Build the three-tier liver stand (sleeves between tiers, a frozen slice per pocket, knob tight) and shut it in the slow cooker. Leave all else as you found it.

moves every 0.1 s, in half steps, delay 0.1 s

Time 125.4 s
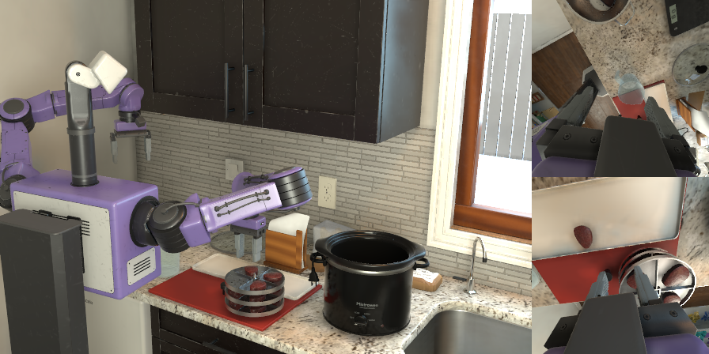C516 R484689695500600499585499447048e511611616 L391629749500600500592500538094e314588718

R470560624e461524628
R475582597e465538604
R485584561e478546571
R492570532
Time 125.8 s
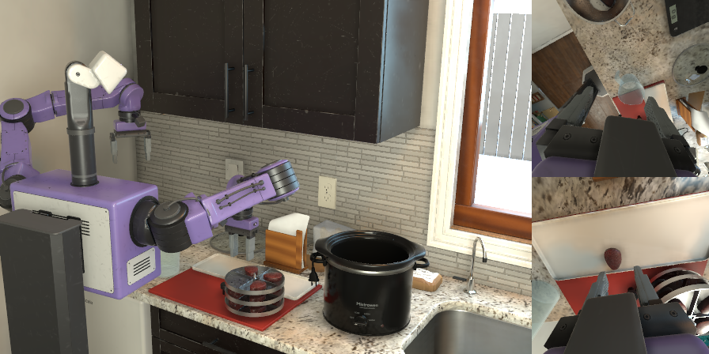C516 R479700715500600499585499447048e504614641 L391629749500600500592500538094e314588718

R499544512
hold
hold
hold
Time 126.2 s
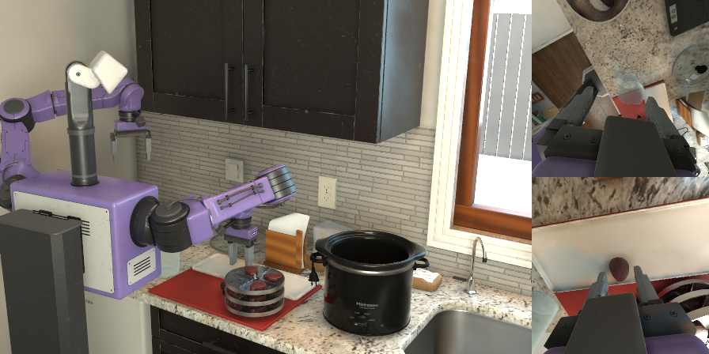C516 R479705716500600500585500447048e503617643 L391629749500600500592500538094e314588718

R500502500
hold
hold
R500512500
R498524500
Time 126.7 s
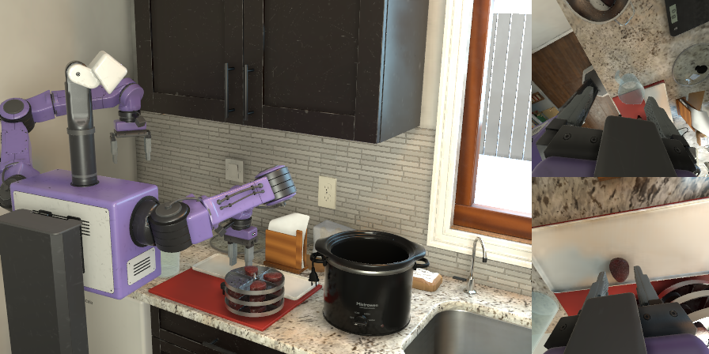C516 R479706717500600500585500447048e503617643 L391629749500600500592500538094e314588718

R498534502
R498536502
R500526502
R500514500
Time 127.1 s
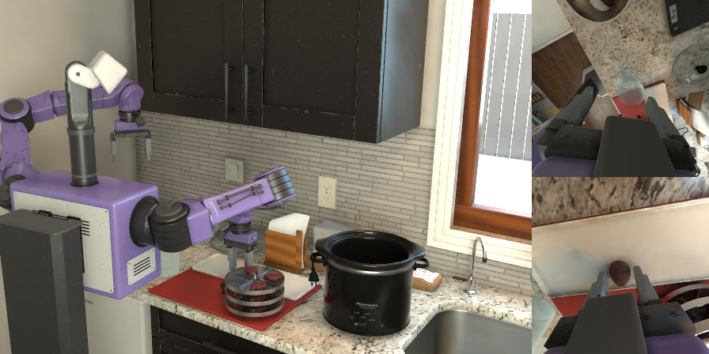C516 R479711717500600500585500447048e503620645 L391629749500600500592500538094e314588718

hold
R500502498500500500487
hold
hold
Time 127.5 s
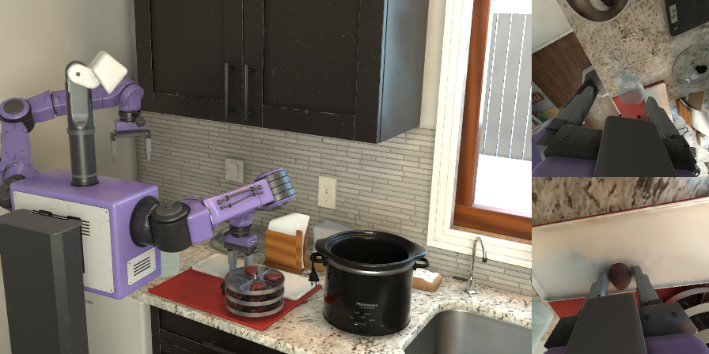C516 R479712717500600500585500447038e503620645 L391629749500600500592500538094e314588718

hold
R500500500500500500496
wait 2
R500488500
R500474498
R500444494e505474482
R499418484e510464467
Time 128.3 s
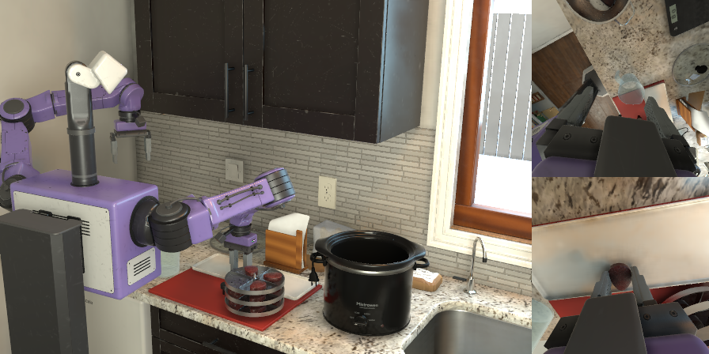C516 R479710717500600500585500447038e503618644 L391629749500600500592500538094e314588718

R498398464e515452449
R499394442500502500500e519448433
R500406416e524454413
R501426394498504500500e529466394
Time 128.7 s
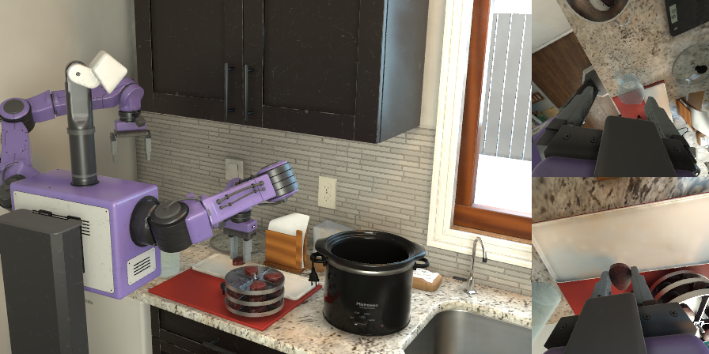C516 R479695711500600501584500447038e506610634 L391629749500600500592500538094e314588718

R500450380498504500500e530484384
R499472370498504500500e528500378
R497488364498504500500e525518373
R499496364498506500500e519532369
